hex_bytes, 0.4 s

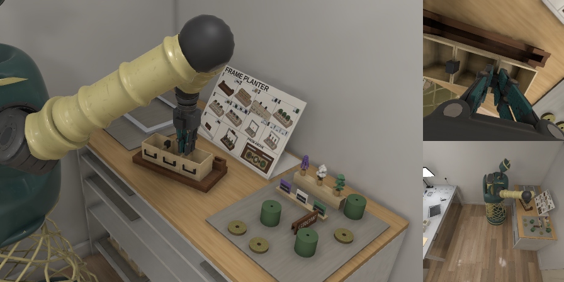R -51 800 1245, 0 100 0, 86 0 -52, 14. Base. Camera 915, 2 53 85, 100 -4 0

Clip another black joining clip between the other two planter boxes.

8067FA86D800800800EFF800800800
